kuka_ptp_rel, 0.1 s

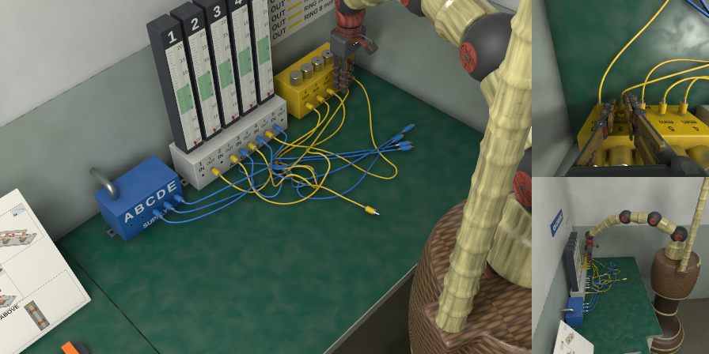R joints 4 65 17 45 1 49 -29, 834 -44 59, 5 1 -100, -41 91 -1, 18. Torso joints 330. Base. Camera -396 584 1186, 64 -20 -74, -36 -93 -6

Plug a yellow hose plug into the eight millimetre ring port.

PTP_REL {A1 -0.01, A2 -0.11, A3 0.00, A4 0.06, A5 0.00, A6 0.04, A7 0.01}
